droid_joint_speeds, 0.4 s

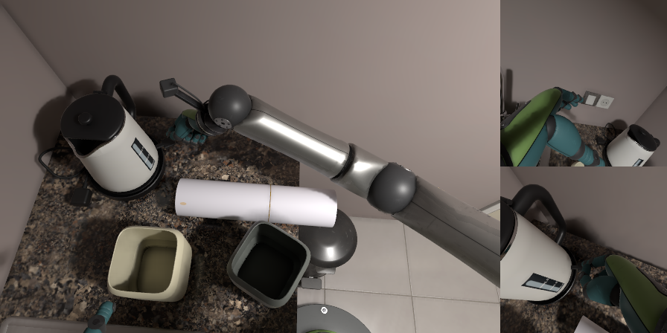R joints 61 3 -38 61 35 -78 83, 724 26 1010, 0 69 -72, 78 -45 -44, 0, tips 33 78 95, 28 107 124, 5 40 64, -10 38 59, -22 37 55. L joints 73 72 -46 143 39 -94 134, 490 281 1271, 78 -37 -50, -48 -87 -13, 96, tips 15 12 123, 21 -106 124, 4 -106 125, -13 -107 122, -28 -104 102. Camera 358 113 1667, 32 -26 -91, -63 -78 1

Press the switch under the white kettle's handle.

[-0.08, -0.03, -0.02, -0.07, -0.05, 0.13, -0.02, 1.00, 0.000, 0.000, 0.000, 0.000, 0.000, 0.000, 0.000, 0.000, 0.000, 0.000, 0.000, 0.000, 0.000, 0.000, 0.000, 0.00, 0.00, 0.00, 0.00, 0.00, 0.00, 0.00, 0.00, 0.000, 0.000, 0.000, 0.000, 0.000, 0.000, 0.000, 0.000, 0.000, 0.000, 0.000, 0.000, 0.000, 0.000, 0.000]
